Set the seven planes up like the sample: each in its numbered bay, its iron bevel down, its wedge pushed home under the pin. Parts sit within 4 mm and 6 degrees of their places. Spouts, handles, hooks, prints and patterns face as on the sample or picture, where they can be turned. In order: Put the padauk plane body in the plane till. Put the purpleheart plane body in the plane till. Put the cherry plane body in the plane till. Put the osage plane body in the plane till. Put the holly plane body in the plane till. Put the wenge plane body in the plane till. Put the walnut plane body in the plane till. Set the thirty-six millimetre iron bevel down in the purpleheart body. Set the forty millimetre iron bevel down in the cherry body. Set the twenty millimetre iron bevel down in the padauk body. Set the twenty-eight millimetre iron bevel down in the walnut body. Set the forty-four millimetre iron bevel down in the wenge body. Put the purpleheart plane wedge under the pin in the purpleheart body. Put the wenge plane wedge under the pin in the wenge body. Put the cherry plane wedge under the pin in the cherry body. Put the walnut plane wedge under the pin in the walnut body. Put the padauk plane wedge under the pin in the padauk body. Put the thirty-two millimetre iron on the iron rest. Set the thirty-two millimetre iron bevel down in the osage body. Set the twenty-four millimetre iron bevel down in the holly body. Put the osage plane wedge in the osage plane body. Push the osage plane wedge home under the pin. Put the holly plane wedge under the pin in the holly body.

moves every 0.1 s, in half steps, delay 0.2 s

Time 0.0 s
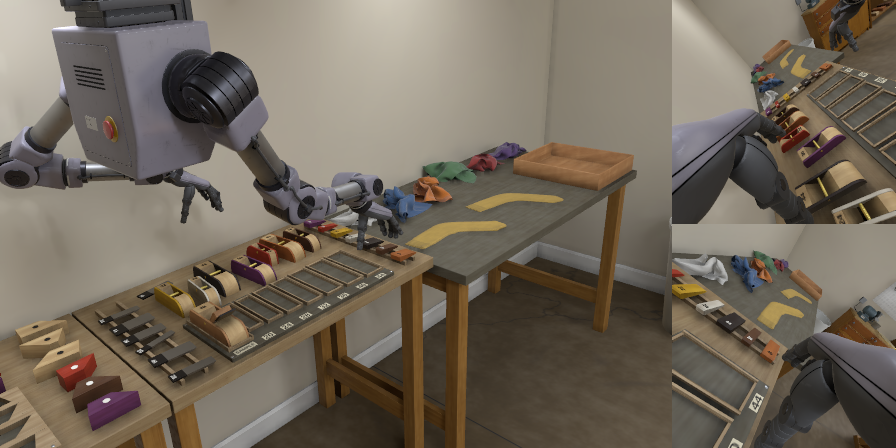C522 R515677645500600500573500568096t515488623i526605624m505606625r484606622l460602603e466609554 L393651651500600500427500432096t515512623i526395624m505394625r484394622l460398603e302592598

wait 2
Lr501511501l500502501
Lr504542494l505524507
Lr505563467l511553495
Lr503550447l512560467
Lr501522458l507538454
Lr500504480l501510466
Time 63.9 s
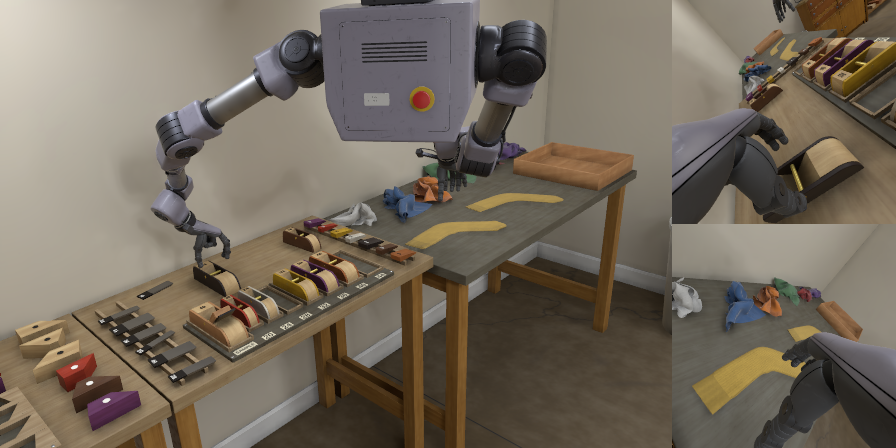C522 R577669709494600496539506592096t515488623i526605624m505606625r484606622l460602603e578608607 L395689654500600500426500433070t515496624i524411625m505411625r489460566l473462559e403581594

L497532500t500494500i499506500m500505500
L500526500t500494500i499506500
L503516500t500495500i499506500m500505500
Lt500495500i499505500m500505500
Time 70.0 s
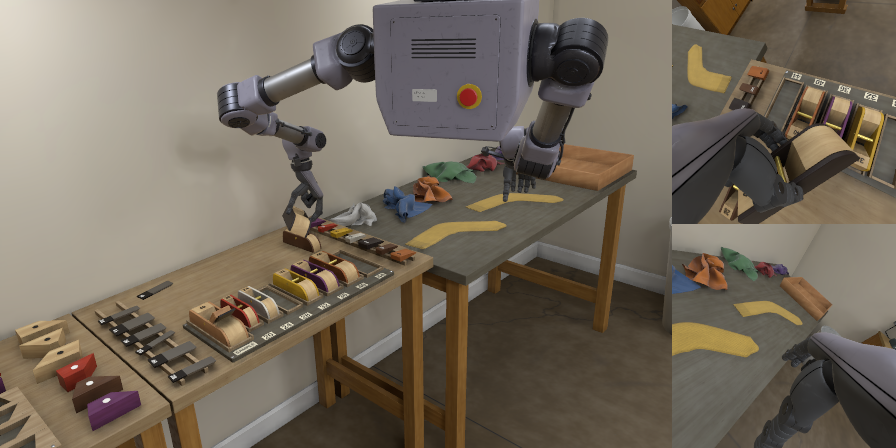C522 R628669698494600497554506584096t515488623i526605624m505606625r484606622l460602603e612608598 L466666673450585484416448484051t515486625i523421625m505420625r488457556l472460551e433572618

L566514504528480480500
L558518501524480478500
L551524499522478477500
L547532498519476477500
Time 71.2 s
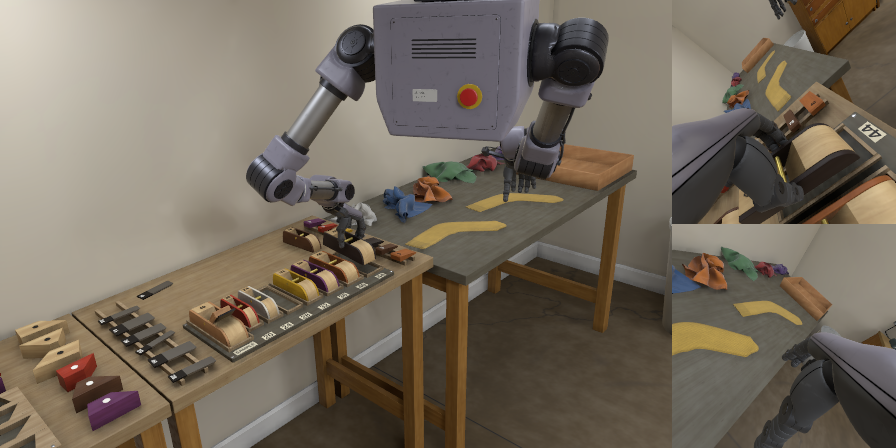C522 R628669698494600497554506584096t515488623i526605624m505606625r484606622l460602603e612608598 L498689668492599507428499431051t515487625i523421625m505420625r488457556l472460551e455606581

hold
hold
hold
hold
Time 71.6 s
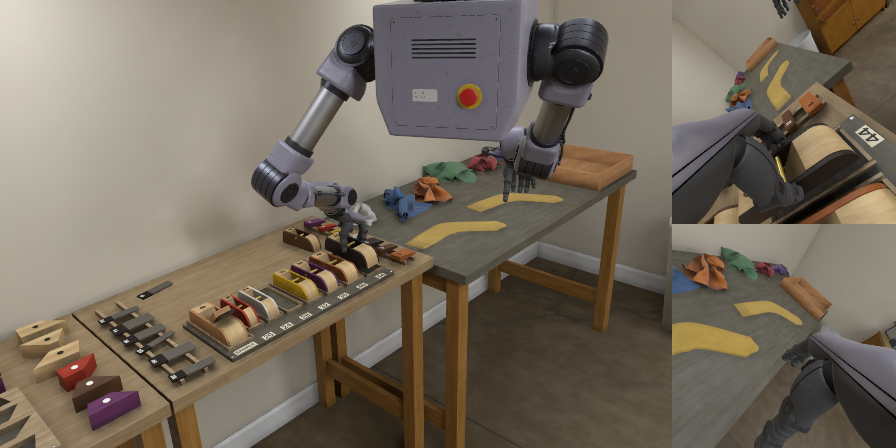C522 R628669699494600497554506584096t515488623i526605624m505606625r484606622l460602603e612608598 L499690667493599508429500430051t515487625i523421625m505420625r488457556l472460551e457607580

L500514500499504501500
L501526499499506501500
L506522497497504500500
L506512495
L503508497496502496500
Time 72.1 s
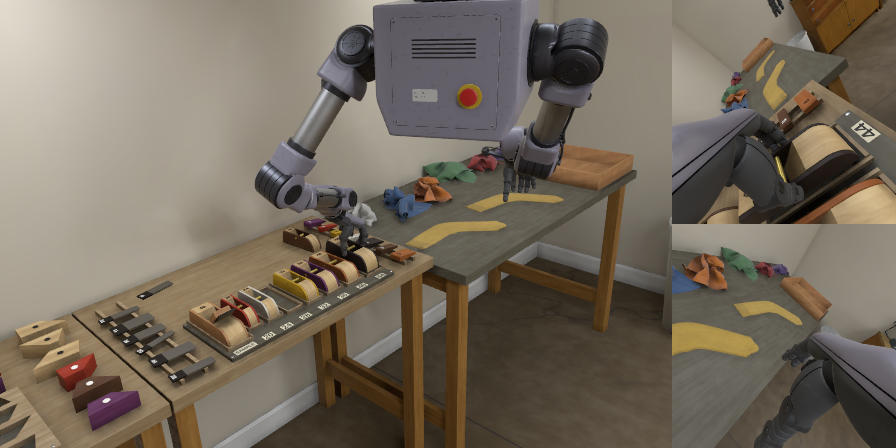C522 R628669699494600497554506584096t515488623i526605624m505606625r484606622l460602603e612608598 L499694667493600507427499432051t515487625i523421625m505420625r488457556l472460551e458609580

L497510500493500493500
L494510505490500493500
L496508504492500494500
L498504504496500496500
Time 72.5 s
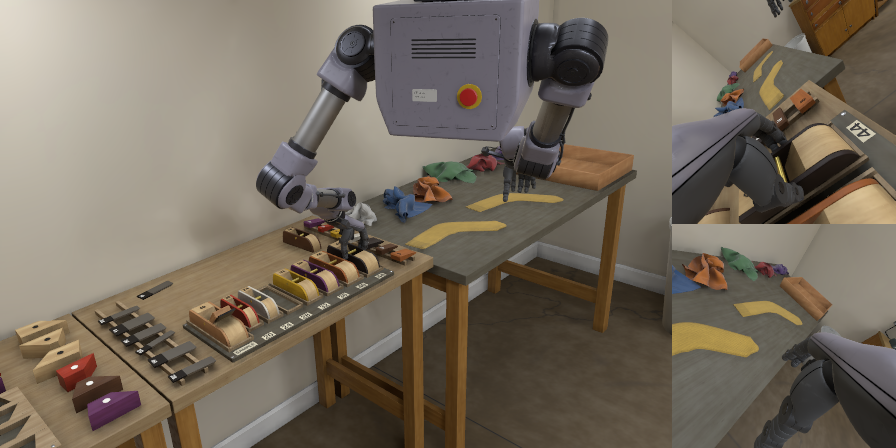C522 R628669699494600497554506584096t515488623i526605624m505606625r484606622l460602603e612608598 L499697666497600502426499432051t515487625i523421625m505420625r488457556l472460551e459609583

hold
hold
L499500499
L499502499t505457486i498523495m500522494
Lt501484498i499508499m500508499
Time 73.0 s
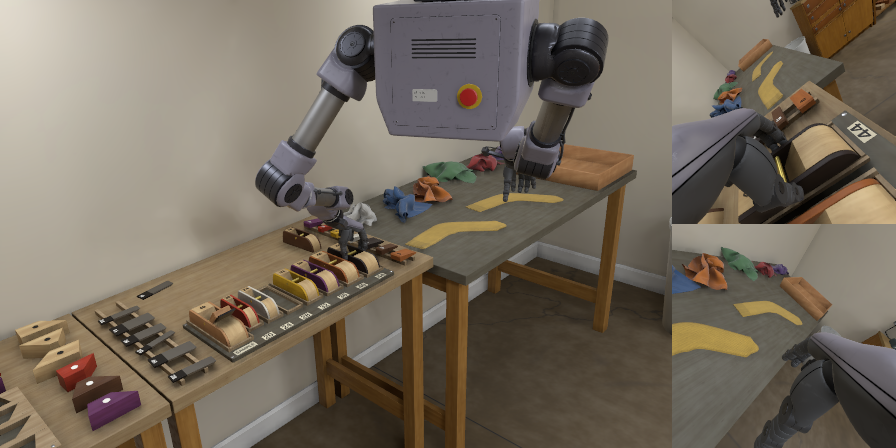C522 R628669699494600497554506584096t515488623i526605624m505606625r484606622l460602603e612608598 L499697667499600500426499432051t515487625i523420625m505420625r488457556l472460551e458609585

Lt500501500i500499500m500500501
Lm500499500
Li500499500
Lt500499500m500499499
L500500500t500502499i500497500m500498499
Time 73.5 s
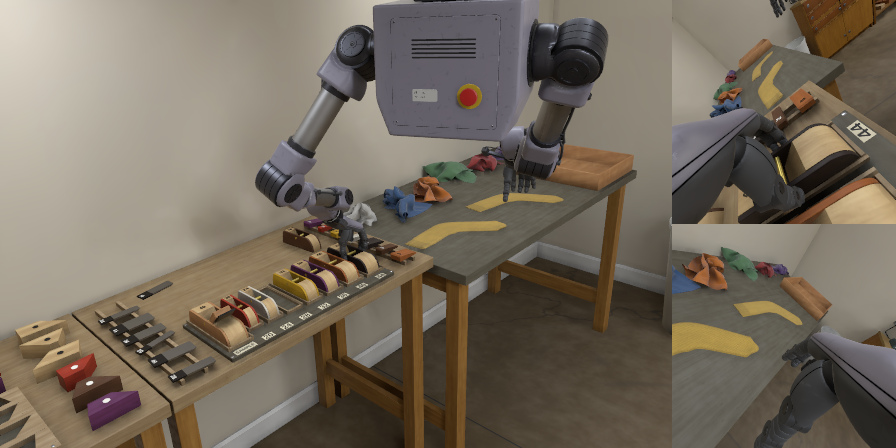C522 R628669699494600497554506584096t515488623i526605624m505606625r484606622l460602603e612608598 L499697667499600500426499432056t515490625i524418625m505418626r488457556l472460551e458609585

Lt500505499i501494500m500494499r500501503l500501502
Lt500507500i501492500m500492500r500502506l501502505
Lt500503500i500495500m500495500r500503507l501502506
L500496500t500499501i500499500m500499501r500501505l500501505
L500480500t500497500i500502500m500502500r500500504l500500504
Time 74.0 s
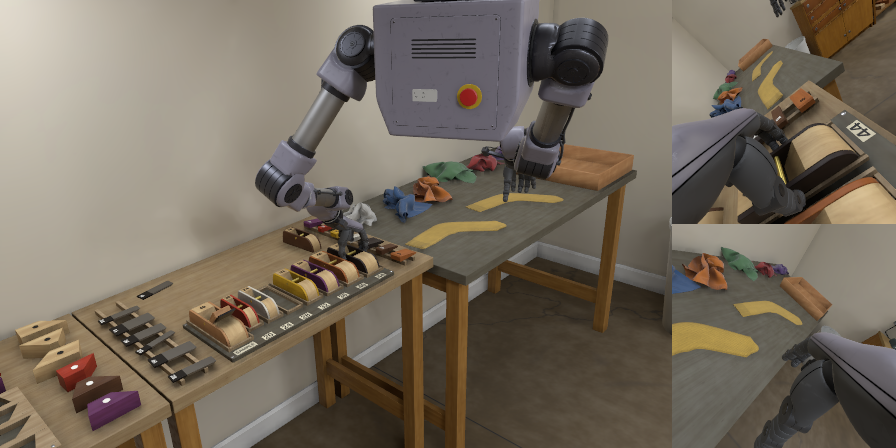C522 R628669699494600497554506584096t515488623i526605624m505606625r484606622l460602603e612608598 L499697667499600500426499432066t515494624i524413625m505413625r488458559l473461553e458609585

L500462500i500503500m500503500
L499444501t500498500i500503500m500503500r500500502
L499432501t500499500
L499418501
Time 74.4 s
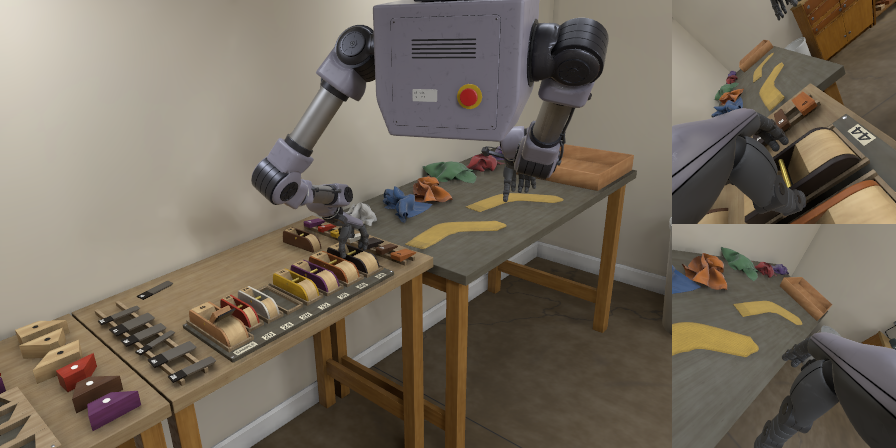C522 R628669699493600497554506584096t515488623i526605624m505606625r484606622l460602603e612608598 L499691667499600500426499432065t515493624i524413625m505413625r489460565l473462559e453605585

L500412500i500501500
L500426500
L500450500
L503476500
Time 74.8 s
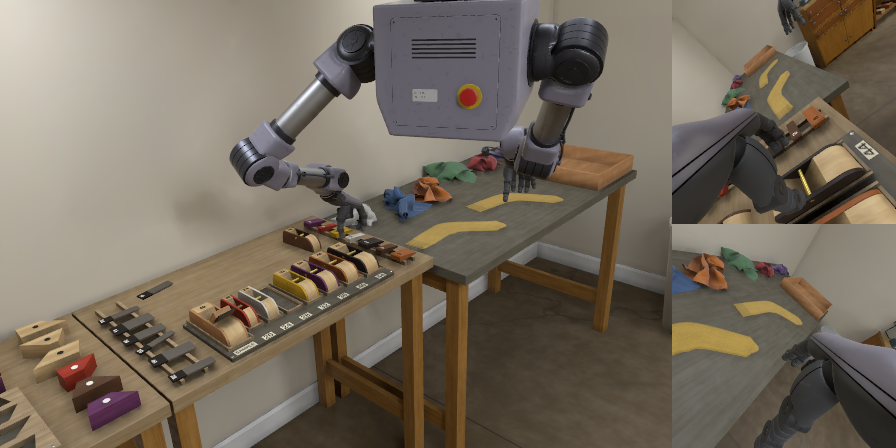C522 R628669699493600497554506584096t515488623i526605624m505606625r484606622l460602603e612608598 L499676667499600500426499432063t515492624i524414625m505414625r489460566l473462559e442594588

hold
hold
hold
hold
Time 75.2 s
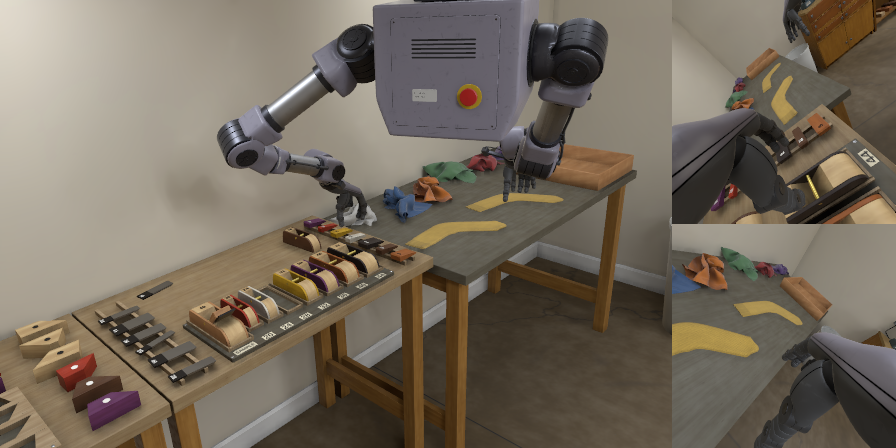C522 R628669699494600497554506584096t515488623i526605624m505606625r484606622l460602603e612608598 L499669667499600500426499432062t515492624i524415625m505414625r489460566l473462559e437587592

hold
hold
L499500499
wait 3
B499504504
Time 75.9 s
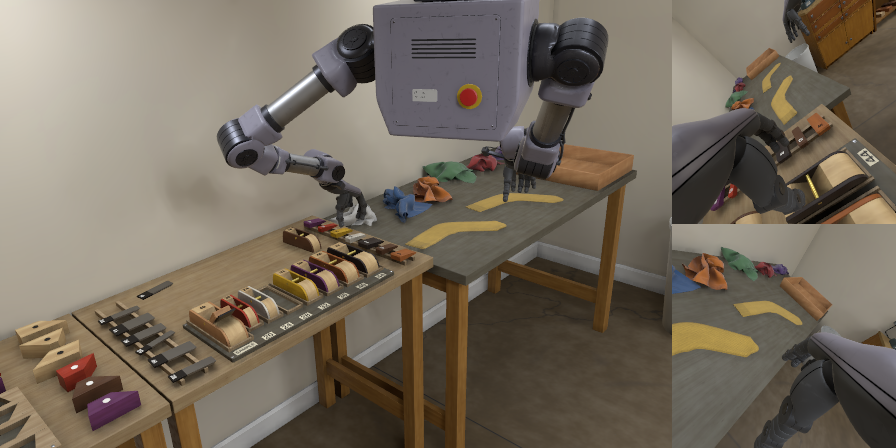C522 R628669699494600497554506584096t515488623i526605624m505606625r484606622l460602603e612608598 L499669667499600500426499432062t515492624i524415625m505414625r489460566l473462559e437586592

B498514514
L496500501 B496527528
B494540541
B492550551
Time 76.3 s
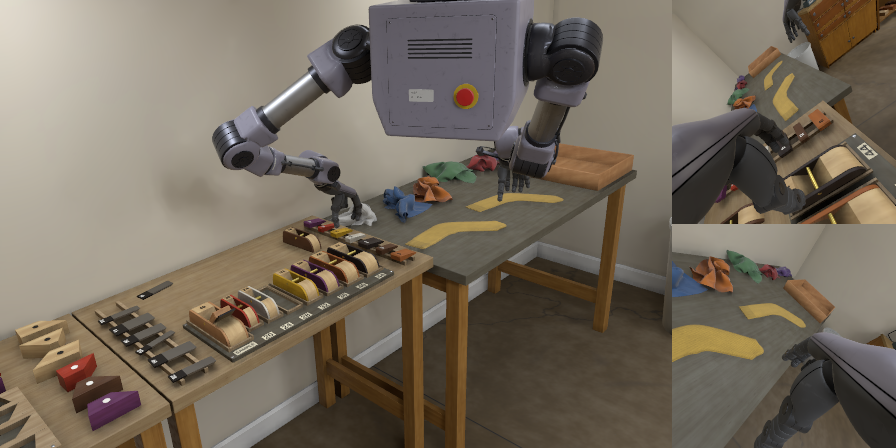C522 R617669703494600497550506586096t515488623i526605624m505606625r484606622l460602603e605608602 L489669666499600500429499429062t515492624i524415625m505414625r489460566l473462559e430587589

B490556557
B490559561
B490558559
B492551552
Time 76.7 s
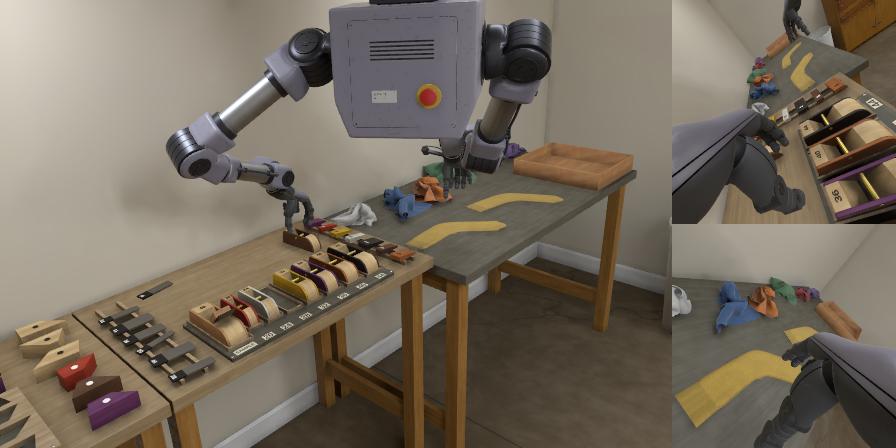C522 R568669718494600496535506593096t515488623i526605624m505606625r484606622l460602603e574608616 L449669660499600500442499418062t515492624i524415625m505414625r489460566l473462559e404586574

B493540541
B495528530
B498514515
hold
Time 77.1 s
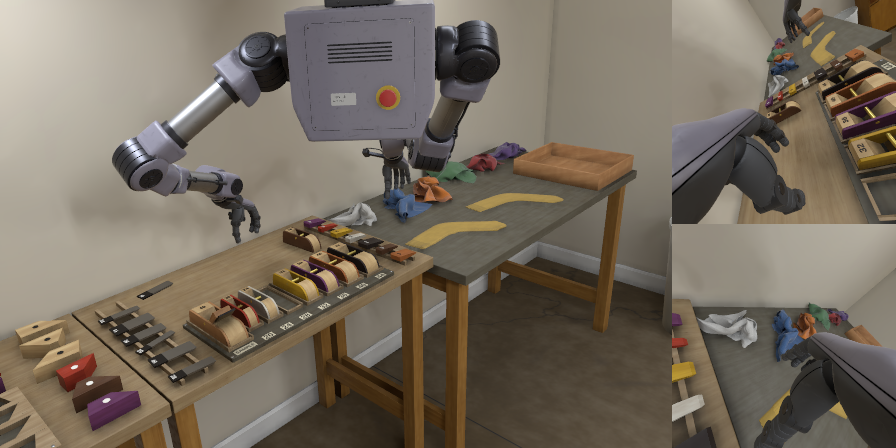C522 R531669723495600495523506597096t515488623i526605624m505606625r484606622l460602603e551608622 L420669651499600500453499412062t515492624i524415625m505414625r489460566l473462559e387586561

hold
hold
hold
hold
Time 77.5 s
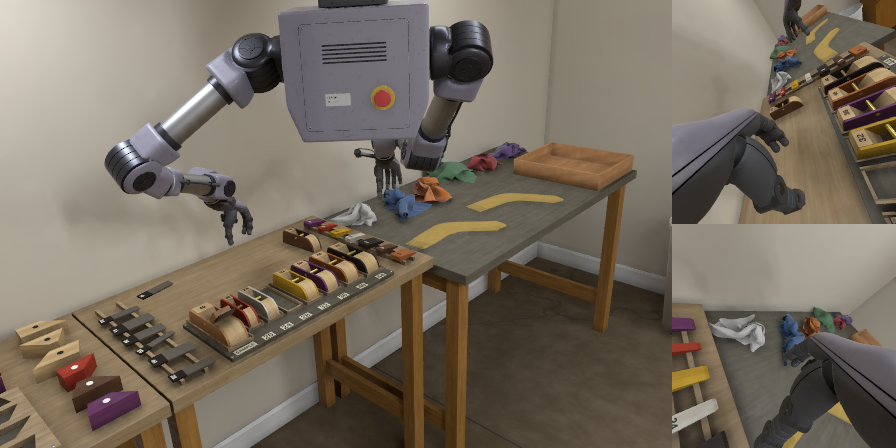C522 R527669724495600495522506597096t515488623i526605624m505606625r484606622l460602603e547608623 L417669649499600500454499411062t515492624i524415625m505414625r489460566l473462559e384586558

L513498520501502499500t500498500i500502500m500502500
L526500544501506499500t500495500
L540508567504508499500t501479498i499510499m500510498r500500498l500500499
L546516580506510497500t500498500i500502500m500502500r500501500l500501500
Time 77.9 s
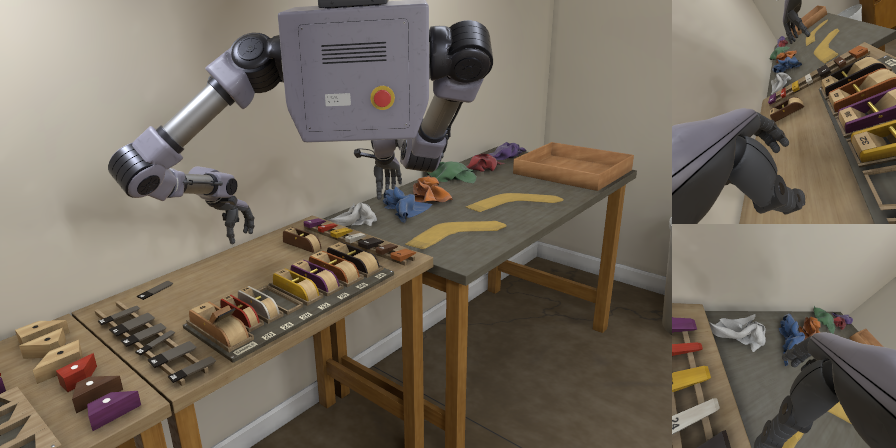C522 R527669723495600495522506597096t515488623i526605624m505606625r484606622l460602603e547608623 L419669652500600500453500412060t515491624i524416625m505415625r489460566l473462559e386589558

L553520587504510496500
L551522586503510497500m500497501r500500501l500500501
L553524584506510497500i500499500
L553526584506510497500
